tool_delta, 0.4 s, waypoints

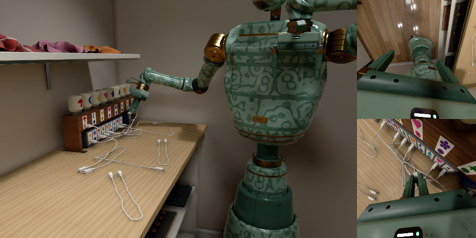R -249 286 1445, -40 86 -31, -61 0 79, 11. L 355 54 846, 0 100 0, -83 0 56, 110. Base. Camera 412, 0 22 97, 100 0 0

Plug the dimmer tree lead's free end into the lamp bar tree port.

R489548491474500544489 L500500500 B500500500
